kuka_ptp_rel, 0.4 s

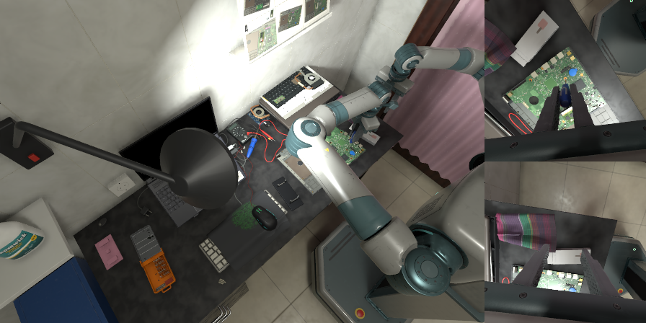R joints 71 62 -64 122 87 -102 -33, 497 -348 148, 0 0 -100, -100 1 0, 61. L joints 95 -4 -98 96 94 -81 -20, 473 -161 118, -1 0 -100, -87 49 1, 19. Torso joints 633. Base. Camera 252 577 1131, 39 -27 -88, -65 -76 -5

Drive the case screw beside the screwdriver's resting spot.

R: PTP_REL {A1 0.19, A2 -0.02, A3 0.12, A4 0.01, A5 0.22, A6 -0.21, A7 0.06}
L: PTP_REL {A1 -0.56, A2 0.09, A3 0.95, A4 0.45, A5 -0.62, A6 -1.19, A7 -48.30}
L: GRIP(0.0)
SET_torso({t1 -2.0})
